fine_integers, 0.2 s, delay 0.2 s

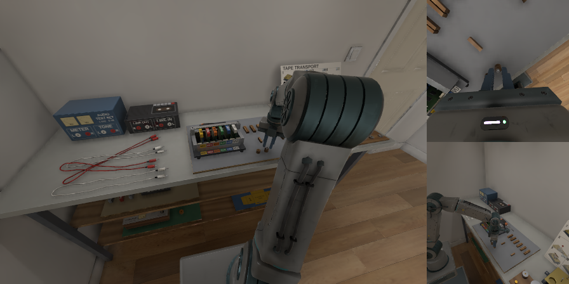R 467 -203 50, 0 1 -100, -61 -79 0, 17. Base. Camera 7 134 503, 75 -14 -65, -19 -98 0
46672,-20348,5048,-29714,10081,82,1727,0,0,0

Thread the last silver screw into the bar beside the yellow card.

46634,-20327,4310,-29709,10081,88,1727,1,0,-5
